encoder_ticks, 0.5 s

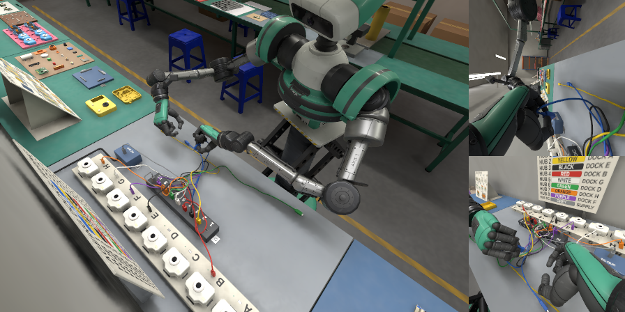R joints 37 41 -19 87 90 -85 -7, 485 -197 111, -44 44 -78, 77 63 -8, 6, tips 18 32 106, 18 63 108, 6 43 74, -10 40 65, -21 39 59. L joints 51 33 -69 112 46 -32 -44, 465 -99 109, 68 -31 -66, 25 95 -19, 0, tips 17 -36 107, 19 -55 109, 7 -44 63, -10 -42 56, -22 -42 51. Torso joints 273. Base. Camera 721 516 796, -39 -55 -74, -85 52 6
2465,2517,1831,3037,3075,1076,1965,6,18,32,106,18,63,108,6,43,74,-10,40,65,-21,39,59,2633,2429,1269,3327,2572,1679,1551,0,17,-36,107,19,-55,109,7,-44,63,-10,-42,56,-22,-42,51,273,0,0,2048

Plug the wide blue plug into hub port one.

2292,2687,1852,3400,2741,1235,2270,7,18,31,107,18,63,108,6,43,74,-10,40,66,-21,40,59,2365,2367,1461,3447,2125,1458,1939,0,20,-59,92,24,-34,93,7,-44,63,-11,-42,56,-21,-41,52,273,0,0,2048
